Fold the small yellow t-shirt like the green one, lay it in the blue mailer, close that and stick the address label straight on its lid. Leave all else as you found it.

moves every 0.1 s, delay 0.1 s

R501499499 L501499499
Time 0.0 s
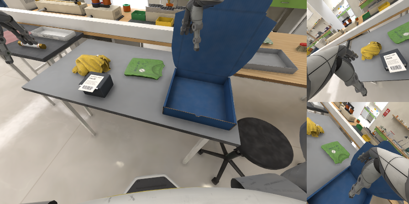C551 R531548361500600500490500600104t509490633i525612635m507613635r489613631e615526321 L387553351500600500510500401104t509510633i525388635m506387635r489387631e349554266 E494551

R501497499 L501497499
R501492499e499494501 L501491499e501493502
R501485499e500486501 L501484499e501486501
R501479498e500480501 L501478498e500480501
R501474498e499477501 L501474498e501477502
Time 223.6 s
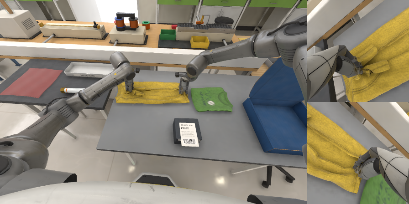C553 R547647380499594465502535594000t520556629i528563636m506559634r489556631e594536324 L462646387499594465498465406000t517457636i526445636m504448634r489449631e405606314 E506553

R500496500501500500500t497492501i497498497m500506500r500513501 L500496500t500493495i498498499m502490501r499481503
R500495500t495473504i498510499m500515501r500517500 L500495500501500500500t497515499i500484499m502479502r500480501
R500495499501500500500t494469505i498512499m501517501r500512499 L500495500501500500500t497520499i499481500r500482499
R500495500t495472504i499512501m501513501r500510499 L500496500501500500500t496522501i499481499m501483501r500489498
R500496500501500500500t498489501i499505500m500504500 L500496500501500500500t498510500i499492500m501493500r500494499
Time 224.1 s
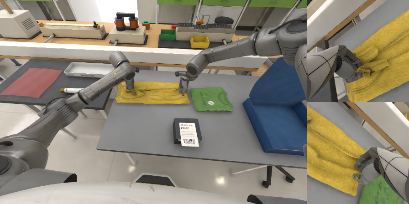C553 R547645381499594467502533594027t515531634i525573635m506574635r489572631e594535324 L462644388499594467498467406025t515470634i526428636m506429635r489428632e404605314 E506553

R501496500t500498500i500501500 L500495500501500500500t500502500
R501495500501500500500m500499500 L500495500502500500500i500502500
R500495500502500500500t500502500 L500496500
R499496500 L500496500t500499500
R500497499
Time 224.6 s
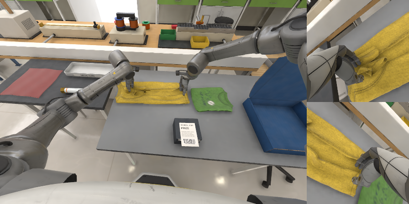C553 R547644381499595469502531595035t514525634i525576635m507576635r489577631e594533324 L462642388499595469498469405035t514475634i525424635m507424635r489423631e404605314 E506553

R500498499
hold
hold
R500494500502499500500e497497501 L500494499502500500500
R500488501503498500500 L500488500504501500500
R499481502505497500500 L499483502505502499500
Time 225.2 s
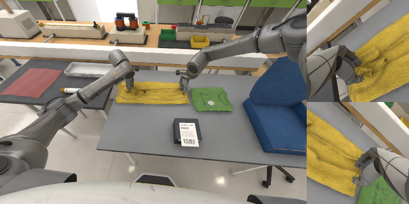C553 R547643382499595470501530595034t514526634i525576635m507576635r489577631e594531324 L462641388499595470498470405034t514474634i525424635m507424635r489423631e403605314 E506553

R498476503507496500500 L499479503506503499500
R497474502508495500500 L498476504508503500500
R496474501508494500500 L496476504508504500500
R494476499506492500500 L494477505507507498500
R492477497504490501500 L493478505507510498500
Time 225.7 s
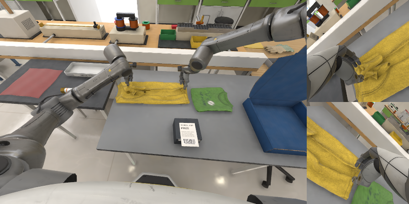C553 R545631384501598482493518598034t514526634i525576635m507576635r489577631e595521321 L461630391499598482493482402034t514474634i525424635m507424635r489423631e400602314 E506553

R490478495504489501500 L490479506507511498500
R488479493504489501500 L489479506506511498500
R486480491504489502500e502491496 L486480506506511498500
R483482489504489502500e501491496 L484481506506511498500
R480482487504489501500 L482483506506511497500
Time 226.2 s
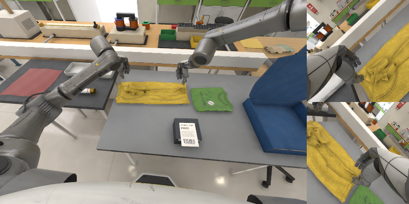C553 R539619382502600491473509596034t514526634i525576635m507576635r489577631e598513317 L455619396500600495472495404034t514474634i525424635m507424635r489423631e391597312 E506553

R479484485504490501500 L481484507506511497500
R480486485503491502500 L480485507506510498500
R481489484503491502500 L482488505505509498500
R485492486503493501500 L486491504504507499500
R489495489501495500500 L490493503503505499500
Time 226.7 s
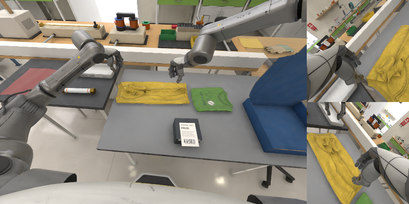C553 R528611376501600499455501589034t514526634i525576635m507576635r489577631e597507315 L446611400504600505454506412034t514474634i525424635m507424635r489423631e382592308 E506553

R494498493 L495497501
R499500497500499501500
L501499499
hold
hold
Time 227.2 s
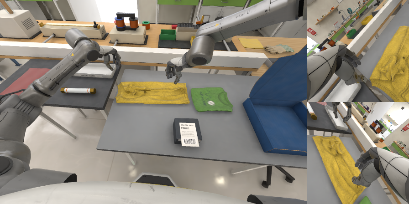C553 R525610373500600500451500587034t514526634i525576635m507576635r489577631e597507315 L443610401505600508450509414034t514474634i525424635m507424635r489423631e380590307 E506553

R500499498
hold
R500499498
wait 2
B501500500
B507500500
B518499499
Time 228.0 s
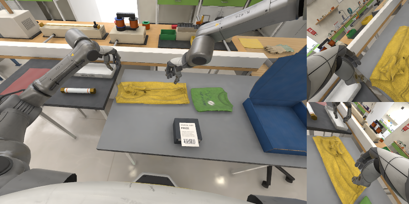C553 R525610373500600500451500587034t514526634i525576635m507576635r489577631e597506315 L443610401505600508450509414034t514474634i525424635m507424635r489423631e380590307 E506553

B528499499
B533499499
B532499499
B525499499
B512500500
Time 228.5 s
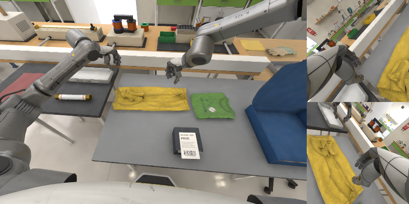C553 R525611373500600500451500587034t514526634i525576635m507576635r489577631e596507314 L443611401505600507450509414034t514474634i525424635m507424635r489423631e380590306 E506553

hold
hold
R500499498
hold
hold
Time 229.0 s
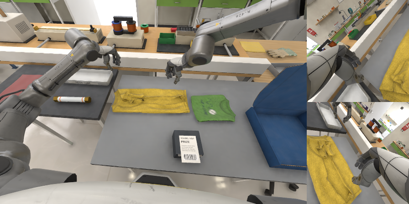C553 R525609373500600501451500587034t514526634i525576635m507576635r489577631e597506316 L443609402505600508450509414034t514474634i525424635m507424635r489423631e380591308 E506553

hold
hold
R502499494t500498500i500501500m500501500r500501500 L506498497500501500500t500501500i500498500m500499500r500499500
R503501493501499500500t499495500i500505500m500505500r500505500 L512499498500503500500t499505500i500495500m500495500r500495500
R505503492501497500500 L518500498499505500500
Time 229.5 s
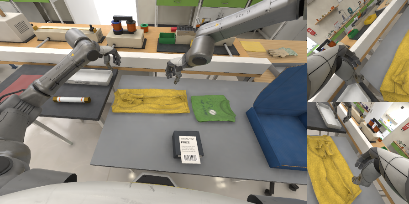C553 R525610373500600500451500587034t514526634i525576635m507576635r489577631e597506315 L444610401505600507449509414034t514474634i525424635m507424635r489423631e380591308 E506553

R506503489500497500500 L523499497499506500500r500497500
R508503487501497500500 L528499497499507500500
R508503486501496500500 L530500496499508500500
R508504486501496500500 L530500495499508500500
R507505486501496500500 L529501495499508500500
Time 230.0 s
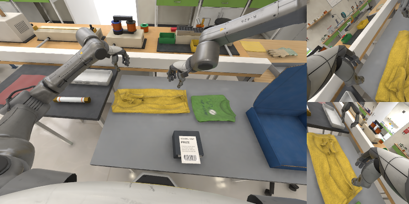C553 R528612368500600502445498584044t514521634i525581635m507581635r489581631e601507313 L456611400506600505439507421044t514479634i525420635m507419635r489419631e386591313 E506553

R507505487501496499500 L529501496499508500500
R507504487501496499500 L530502496498508500500
R507505487501496500500 L529501496499508500500
R507505487501496500500 L529502495499508500500
R507506488501496500500 L529502495499508500500
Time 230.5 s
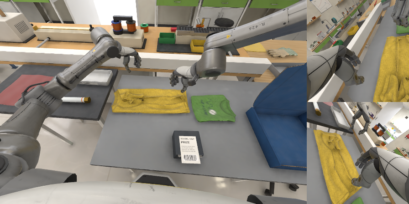C553 R532615361500600504439497579044t514521634i525581635m507581635r489582631e607509310 L472612398506600501428505431044t514479634i525420635m507419635r489419631e395591319 E506553

R507505490501497500500 L529502495499508500500
R506506490501497500500 L529503496499508500500
R506506490501496500500 L528503496499508500500
R506506491501496500500 L528503495499508500500
R506506491501496499500 L528503495499508500500
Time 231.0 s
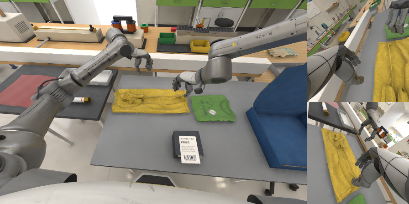C553 R536618356500600506434495575044t514521634i525581635m507581635r489582631e612512308 L488614396505600498418503443044t514479634i525420635m507419635r489419631e405590325 E506553

R506506492501496499500 L528504495499508500500
R506506493501496500500 L528504495499508499500
R506506494501496500500 L527504496499507499500
R506506495501497500500 L527504495499507500500
R506506495501497500500 L529504494499506500500
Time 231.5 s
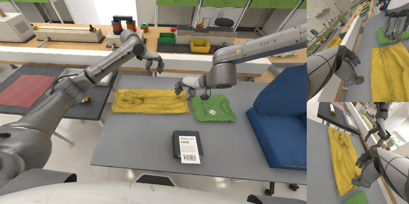C553 R539622353500600508428494569044t514521634i525581635m507581635r489582631e616514306 L503617394505600494410502456044t514479634i525420635m507419635r489419631e416590329 E506553

R506506495501497500500 L529504495499505500500
R506506495501497499500 L530506494499505500500
R506506495500497499500 L531507494500505500500
R505506496500497500500 L532507493500504500500
R505506496501497500500 L531508493499504500500
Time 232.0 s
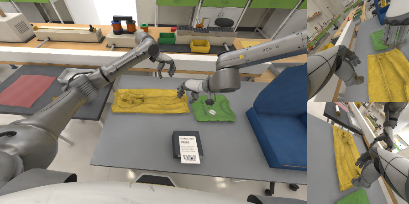C553 R543625351500600510424494565044t514521634i525581635m507581635r489582631e618516305 L520620392503600492406500466044t514479634i525419635m507419635r489419631e429589333 E506553

R505506496501496499500 L530509494499505500500
R505507496501496499500 L529510493500505501500
R504508497501497500500 L528511493500505500500
R505509497500497500500 L526511494500504500500
R504509497500497499500 L523512494500504500500
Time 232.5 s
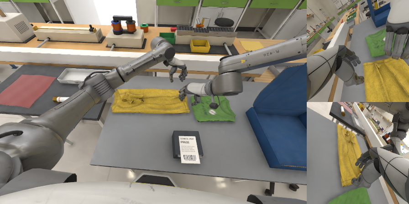C553 R546629350500599511420493560044t514521634i525581635m507581635r489582631e619518304 L537626388502599489403499475044t514479634i525419635m507419635r489419631e444589334 E506553

R503510498501497499500 L519513495500505500500
R502511498501497500500 L516514495499505500500
R502512498501498500500 L513515495499504500500
R501516498 L510518496
R500520499 L507522497
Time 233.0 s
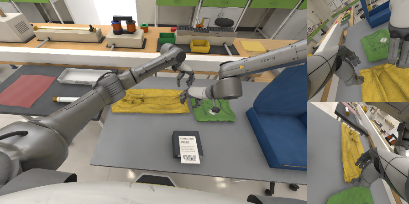C553 R548636349500599512417493555044t514521634i525581635m507581635r489582631e620522305 L547635386500599487401498483044t514479634i525419635m507419635r489419631e456588333 E506553

R500522499 L505524497
R500521499500499500500 L503523497
R500517499 L502519497
R499512499 L500513498
R499506499 L500506498
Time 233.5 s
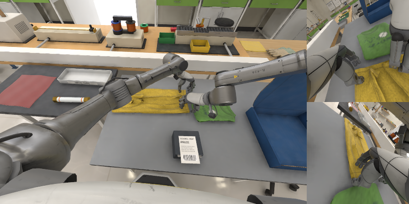C553 R549647349500599512416493554044t514521634i525581635m507581635r489582631e621533307 L551647385500599487401498483044t514479634i525419635m507419635r489419631e462592330 E506553

hold
R499499499
hold
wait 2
R498499500 L498498498
hold
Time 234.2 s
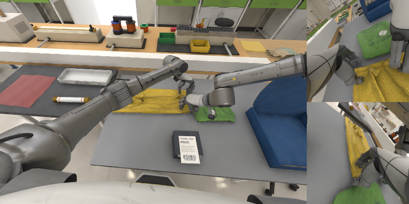C553 R549649349500599512416493554044t514521634i525581635m507581635r489582631e622535307 L551649385500599488401498483044t514479634i525419635m507419635r489419631e462593329 E506553

L498499499
hold
hold
hold
R499500499
R499501499 L498500498
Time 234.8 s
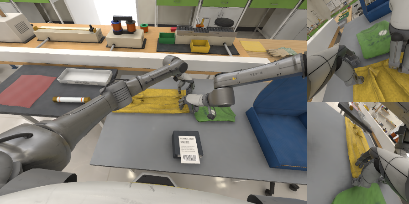C553 R549649350500599512416493554044t514521634i525581635m507581635r489582631e621535307 L551649385500599488401498483044t514479634i525419635m507419635r489419631e462593329 E506553

R498501499 L499501498
R498501499t500502500i500499500m500499500r500499500 L499501499t500497500i500502500m500502500r500502500
R498501500t500503500i500501500m499500500r500496500 L498500499t500496500m500501500r500505500
R498501500t501514498i500495500m500497500r500495500 L497500498t501487498i499506499m499503499r500506500
R498501500t502527493i499487498m500493498 L497500498t500498500i500502500m500502500r500502500
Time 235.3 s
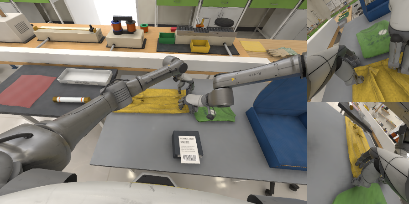C553 R548650350500599512416493554042t514523634i525581635m506580635r489579631e621536308 L550650385500599488401498483040t514477634i525421635m507420635r489422631e462593329 E506553

R498501500t504539485i498478494m500488496r500497500 L497500498t500494499i500504500m500502500r500502500
R498501500t503533485i498478493m500487496r500496500 L497500498t501481495i499511498m500507499r500503500
R498501500t501520491i499485495m500490498r500494500 L497500498t504465487i498520494m499511497r500504500
R498501500t500516493i499486496m500493499 L497501498t504464485i498521493m499513496r500504500
R498501500t500517492i499485495m499493499r500495500 L497501499t502476489i499515495m500511497r500505500
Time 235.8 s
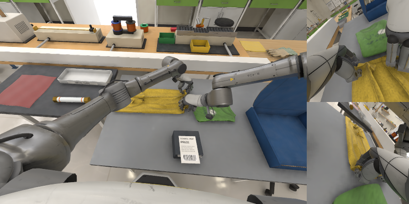C553 R548651351499599512416493554000t519551627i524567633m507568632r489572631e620537308 L549650385500599488401498483003t519452628i523436632m506430633r489427631e461594329 E506553

R498501499t501518491i498483495m499492498r500496500 L497501499t501481491i499515495m500507498r500506500
R497502500t501519491i498482494m500491498r500496500 L497502498t501481490i499517494m500506499r500506500
Rt501520490i498481494r500497500 L496503498t501479489i498519493m500507498r500505500
R498502500t502521489i499481493m500491497r500497500 Lt501479489m500508498r500504500
R498502500t502522488i499479492m499490496r500497500 L496502499t502478489i497520493m500508498r500503500
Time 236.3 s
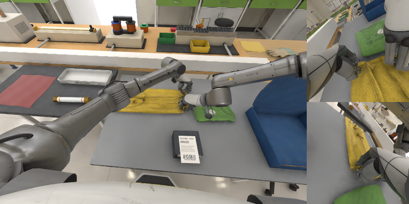C553 R547651351499599513416492554000t519551628i524567634m507566634r489566631e620537309 L549651385500599488401498483000t519450628i524435634m506436633r489435631e460595329 E506553

R498502500t502523488r500497500 L495502499t502478488i498521492m500509497r500503500
R497502500t502523487i497480492 Lt502477487i498522491m500509497r500503500
Rt502523487m500490496 L495503499t502476487i497522491m500510497r500503500
R498502500t502524487i496480492r500499500 Lt502476487
R498502500t502523487 L496502499t502476487i494521491m499509497r500502500
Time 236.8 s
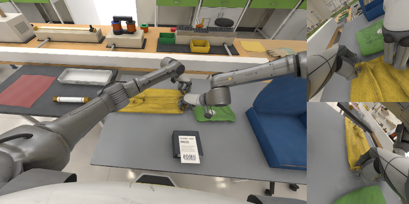C553 R546650352499599512416492554000t519551629i525566634m506564633r489563631e619537310 L548651385500599488401498483000t519449629i527437635m507438633r489439631e459595329 E506553

Rt502524487i497479492m500491497 Lt502475486i495522490
Rt502524487r500499500 Lt502475486i495523490m499509496r500502500
Rt502524487 Lt502476486
Rt502525486i497478491m500490496r500499500 L498502498t502478487i489520492m500508497r500502501
Rt502525486r500499500 Lt502478487m500508497
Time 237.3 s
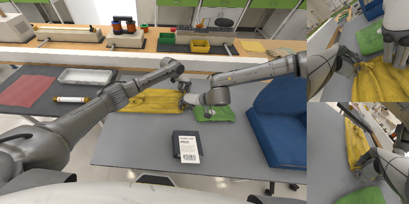C553 R546650352499599512416492554000t519551629i524566635m506563634r489562631e619537310 L547651385500599488401498483000t520444628i533440634m505441633r489442631e458595329 E506553

Rt502525486 Lt502479487
R500502500t502526486i498477491 Lt502480488i495527488r500501500
Rt503526486r500499500 Lt501480488
Rt503526486 Lt501480488
Rt503527485i498476490m500490496r500499500 Lt501480488i493526488m500506497
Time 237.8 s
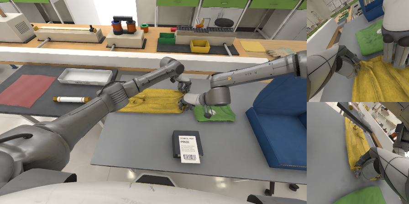C553 R546650352499599512416492554000t519551630i524566635m506563634r489561631e619537310 L547651385501599488401499483000t521441627i529436636m505445632r489444632e459595329 E506553

Rt503527485r500499500 Lt501481489r500501500
R499502499t503527485m500489495 Lt501481489
Rt503527484r500499500 Lt501482489
Rt503527484m499488495r500499500 Lt501482489i492527488m501505498
Rt503527484 Lt501481489
Rt503527484 L498504499t501481488
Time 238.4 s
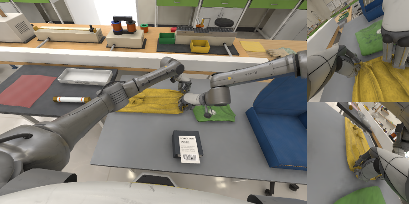C553 R546650352499599513416492554000t519552630i528564635m506563635r489559631e619537310 L547651384501599488401498483000t521440627i528435637m505447631r489445631e458595329 E506553

Rt503527484i494477490r500499500 Lt501481488i493529487r500501500
Rt503527484 Lt501481488
Rt503528484 Lt501481488
Rt503528484 Lt501481488i493530487
Rt503528484 Lt501481488
Rt503528483 Lt501481488
Rt503528483i493477490m500488494 Lt501481488
Rt503528483 Lt501480488
Rt503528484i495476490 Lt501480488
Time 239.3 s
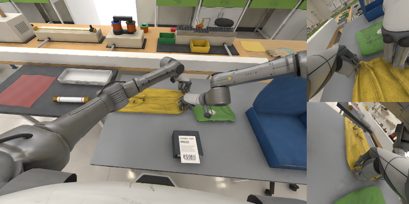C553 R546650352499599512416492554000t519552630i523566636m505561635r489558631e619537310 L547650385501599488401499483000t521440627i528435637m506446632r489446631e458595329 E506553

Rt503528484i501473489 Lt501480488
Rt503528483m501490495 Lt501480488
Rt503528483r500499500 Lt501480487m499506497r500501500
Rt503528483 Lt501480487
Rt503528484 Lt501480487
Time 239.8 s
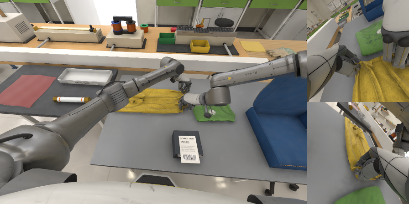C553 R546650352499599513416492554000t519552630i523566636m506561635r489558631e619537310 L547650385501599488401499483000t521440627i528435637m506446632r489446631e458595329 E506553

Rt503528484 Lt501480487
Rt503528484 L498503499t501480488
R499498499t503528483 L498500499t501480488
R499493499499500499500t503528483 L498495498501500500500t501480488
R497487499499501498500t503528483 L497487498t501480487
R495480498t503528483 L495480499500500499500t501480487m500505498
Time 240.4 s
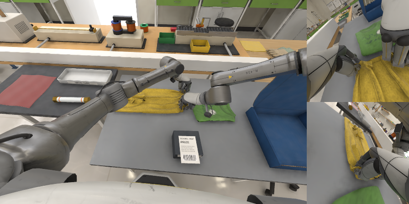C553 R546648352500599512417493555000t519552631i523567636m506561635r489557631e618535309 L547649384501599488401499483000t521439628i528434637m505447632r489447631e457595329 E506553

R495477498499500498500t503528483 L494476499500500498500t500486492i493527489m501503499
R494476499499500498500t503528483 L494475498t499493496i494522491m501501500
R491476499499500498500t503528483 L491476499500500498500t498499500i495519494m501499501
R490477498t503528483 L489476500500500498500t499499500
R488477499499500499500t503528483 L488477499500500498500t499495498i495521493m500501500
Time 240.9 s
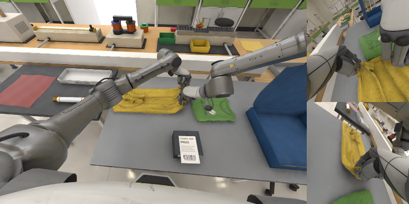C553 R543636352503599511417496555000t519552631i523566636m506561635r489557631e613522310 L544637384504599489401502483000t521440628i528434637m506448633r489447631e451594331 E506553

R486478499499500498500t503528483 L486478499500499498500t499495498r500501500
R484479499499500498500t503528483 L484479499500499498500t499493497i494521492
R483479499t503528483 L483479499500500498500t500489495i494523491m500501499
R483481499499500499500t503528483 L483480499500500498500t500490495
R482482499499500499500t503528483 L482481500500500498500t500489495i494524491m500502499
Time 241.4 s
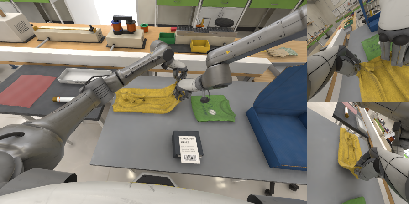C553 R536624352505599509417499555000t519552631i523566636m506561635r489557631e604508312 L536625384507599489402506482000t521440629i528435638m506448633r489448631e442592332 E506553

R481483499499500499500t503528483 L481483500500500498500t500491495i494523491
R480484498499500498500t503528483 L480484499500500498500t499494497i495521492m500501499
R481486498t503528483 L480486499t499495497r500501500
R482488499t503528483 L482488499500500499500t499495498i494520493
R486492499t503528483 L487491500500500499500t499496498
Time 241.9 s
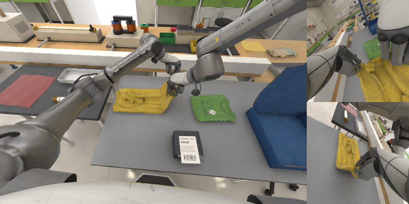C553 R526616352507599508417502556000t519552631i523566636m506561635r489557631e589496312 L527617384511599490402509482000t520441629i529436637m506449633r489448631e433591332 E506553

R491495498499500500500t503528483 L491494500t499496498i494518493m500499500
R495497498t503528483 L495497499t499496498
Rt503528483 Lt499496498
Rt503528483 Lt499496498
Rt503528483 Lt499496498
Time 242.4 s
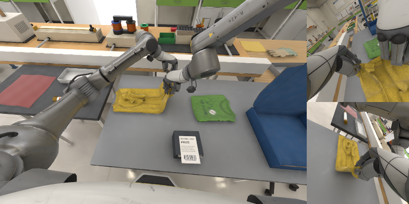C553 R522614352507599507417502556000t519552631i523566636m506561635r489557631e582491312 L523615385512599490402510482000t520441629i528436637m506449632r489448631e429591332 E506553

Rt503528483 Lt499496499
Rt503528483 Lt499496499
R500501497t503528483 L500499499t499496499
Rt503528483 L501499499t499496498
Rt503528483 Lt499496498
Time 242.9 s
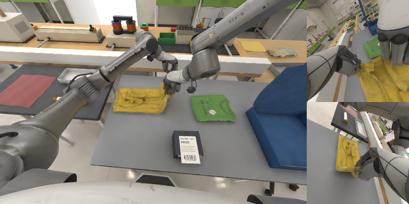C553 R522614352508599507417503556000t519552631i524566636m506561635r489557631e582492312 L523615385512599490402510482000t520441629i528436637m506448633r489448631e429591332 E506553

Rt503528483 Lt499496498
Rt503528483 Lt499496498
Rt503528483 Lt499496498
R500500498t503528483e503504502 Lt499496498
Rt503528483e511510502 Lt499496498
Rt503528483e517514502 Lt499496499
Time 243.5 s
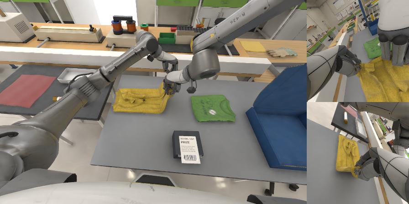C553 R523614352508599507417503556000t519552631i524566636m506561635r489557631e584493313 L523615385512599490402510482000t520441629i528436637m506448632r489448631e429591332 E506553

Rt503528483e523520503 Lt499496499
Rt503528483e530527502 Lt499496499
R499500497t503528483e534532501 Lt499496498
Rt503528483e532537501 Lt499496498
Rt503528483e528535500 L499499499t499496498
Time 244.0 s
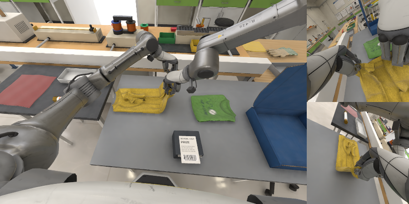C553 R522614352508599507417503556000t519552631i524566636m506561635r489557631e599504313 L523615385512599490402510482000t520441629i528436637m506448633r489448631e429591332 E506553

R497498498t503528483e514523501 L496497499500500499500t499496498
R492495498t503528483e500508503 L492494498t499496498
R486492498500500499500t503528483e492499505 L486491498500500498500t499496498
R482491498t503528483 L482489498t499496498
R479491498500500499500t503528483 L479489499500500498500t499496498
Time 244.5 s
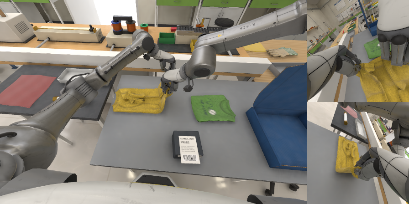C553 R518612352508599507417503556000t519552631i524566636m506561635r489557631e604512313 L519612384514599490402512482000t520441629i528436637m506448632r489448631e426591331 E506553

R477491498t503528483 L478490499500500498500t499496498
R476492499500500499500t503528483 L476492500500499498500t499494497i494519493m501500500
R477493499t503528483 L476493499500500498500t499495498
R476494498500500499500t503528483 L475494499500500498500t499496499i495518494
R475495498500500499500t503528483 L476495499t499496498
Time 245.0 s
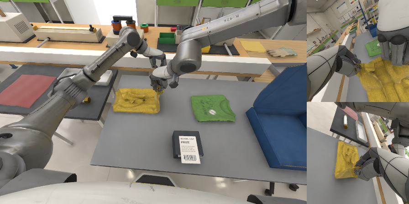C553 R506608351510599506417505556000t519552631i524566636m506561635r489557631e594510317 L507608385517598491403516482000t520442629i527436637m506448633r489448631e416591329 E506553

R476497499499500499500t503528483 L475497500500500499500t499496498
R476499499t503528483e475500508 L475499500500500498500t499496498
R476500499500500499500t503528483e474500508 L476499500500500498500t499495498
R476500499t503528483 L475500499500500498500t499495498
R476500499500501499500t503528483 L476501499t499495498
